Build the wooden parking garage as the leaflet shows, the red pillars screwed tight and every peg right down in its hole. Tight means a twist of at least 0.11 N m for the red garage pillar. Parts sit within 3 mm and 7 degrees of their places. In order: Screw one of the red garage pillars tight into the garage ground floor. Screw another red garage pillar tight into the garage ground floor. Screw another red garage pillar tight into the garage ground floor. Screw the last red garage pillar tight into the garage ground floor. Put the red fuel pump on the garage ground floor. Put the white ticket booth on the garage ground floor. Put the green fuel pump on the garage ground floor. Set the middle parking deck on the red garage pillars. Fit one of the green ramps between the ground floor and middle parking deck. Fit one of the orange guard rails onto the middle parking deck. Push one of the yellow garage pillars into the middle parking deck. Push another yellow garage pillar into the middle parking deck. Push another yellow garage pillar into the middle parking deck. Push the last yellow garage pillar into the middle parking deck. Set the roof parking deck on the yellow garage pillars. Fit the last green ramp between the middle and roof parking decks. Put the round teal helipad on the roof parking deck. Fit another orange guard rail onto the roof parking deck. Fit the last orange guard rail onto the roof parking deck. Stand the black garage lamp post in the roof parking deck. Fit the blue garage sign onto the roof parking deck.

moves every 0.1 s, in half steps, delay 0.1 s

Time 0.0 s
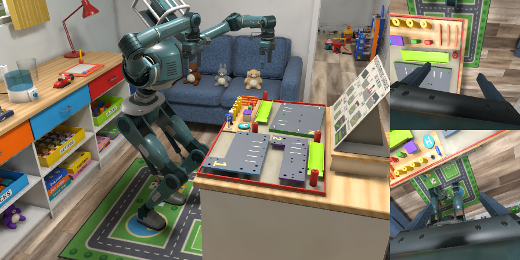C527 R495624637500600501453501412110e438583589 L589643706500600501547500588110e554599771

hold
R500496500 L500496500
R500486500e500484500 L500486500e500484500
R500470500e500468500 L500470500e500468500
R500456500e500458500 L500456500e500458500
R500448500e501456502 L500448500e499454498
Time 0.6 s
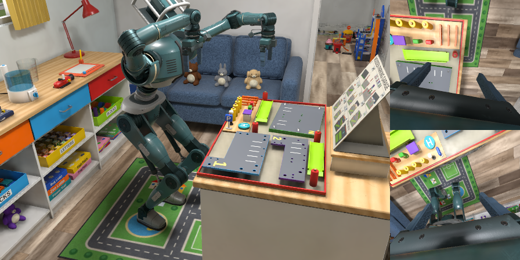C527 R495618637500600501453501412110e438578589 L589637706500600501547500588110e554593771

R500448500e501456502 L500448500e499454498
R500454500e500456500 L500454500e500458500
R500456500e500456500 L500456500e500458500
R500460500e500458500 L500458500e500458500
R500460500e500458500 L500460500e500458500
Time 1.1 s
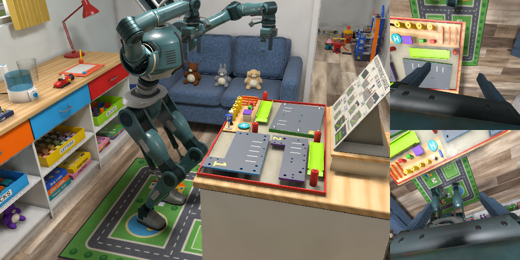C527 R495606637500600501453501412110e438568590 L589625706500600501547500588110e554584771

R500460500e500458500 L500462500e500458500
R500460500e500458500 L500460500e500458500
R500460500e500458500 L500458500e500458500
R500464500e499460498 L500464500e501460502
R500476500e500468497 L500478500e501468502
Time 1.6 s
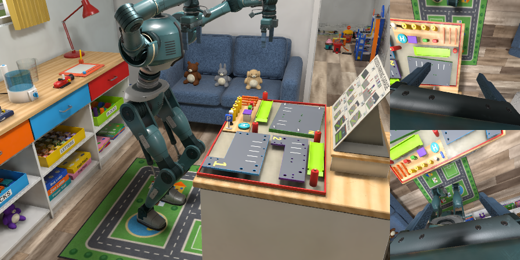C527 R495595637500600501453501412110e438557590 L589615706500600501547500588110e554572771

L500492500
hold
hold
hold
hold
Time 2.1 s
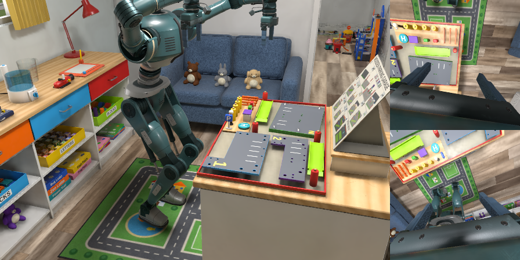C527 R495594637500600501453501412110e438553589 L589613706500600501547500589110e554569771

R489506493500502500500 L500504500500490500460
R477514485500504500500 L500512500500478500460
R461522472500506500500 L500520500500462500460
R449530461500508500500 L500528500500450500460
R436540452500512500500 L500534500500438500460
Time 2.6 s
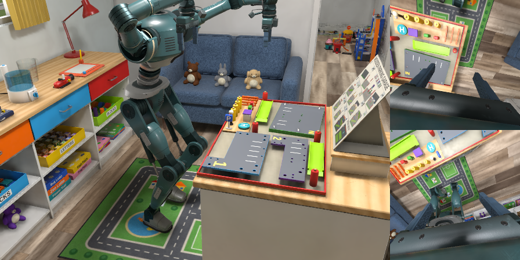C527 R489597633500600501450501413110e433556587 L589616706500600501528500596086e554569772

R428546448498514501500e414564475 L501538502500432500460
R424546444498514501500 L501540502500428500467
R427544447500512500500 L501540502498426501500
R435540453500510500500 L500540500498426501500e499504506
R444534461498510501500 L502540499500428500500
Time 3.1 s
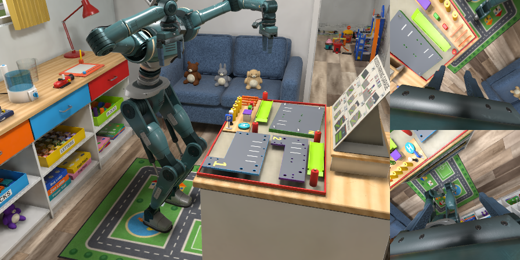C527 R469610618501600501440501420110e407580581 L589628706499600500459500591039e555572773

R460524471498508501500 L502540499500428500500
R473516481500504503500 L501542502500426500500
L501540502500426500500
R496502498 L501540502500426500500
L500540500500428500500e502504499
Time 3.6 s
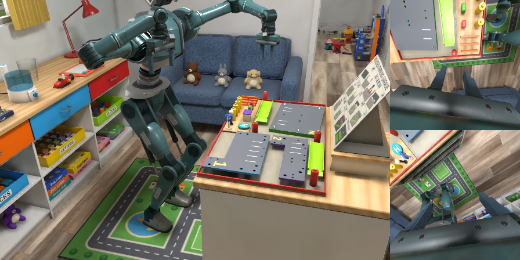C527 R463614613500600500437500422110e401589582 L589637706499600500414499552039e556574773

L501540502499428498500e502504499
L500538500499426498500e502502496
L501540502500426500500
L502540499500428500500
L503540500500428500500
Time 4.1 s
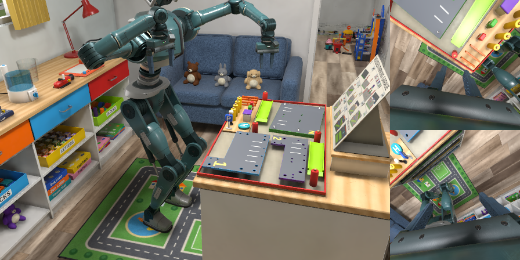C527 R463614613500600500437500422110e401589582 L589648706500600500401500487039e556575772

L501540502498426501500
L501540502498426501500
L500540500500426500500
L500540500500428500500e504504486
L500540500500428500500e503512495
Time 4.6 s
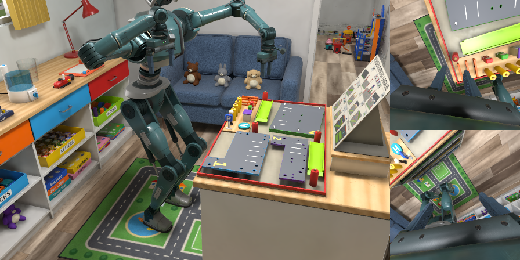C527 R463614613500600500437500422110e401589582 L589660707500600500435500424039e558579770

L501538502500428500500e506526498
L501536502500436500500
L501532502500446500500
L500528500500464500500
L500528500500480500500
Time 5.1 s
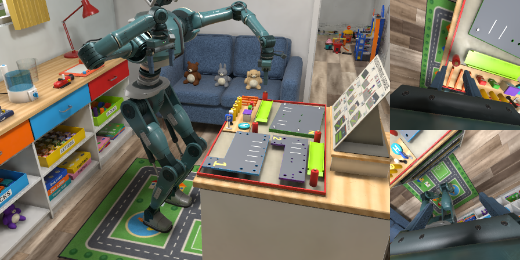C527 R463614613500600500437500422110e401589582 L590668707500600500480500402039e559583769

L500518500500492500500
hold
hold
hold
Le501518510
Le501536517
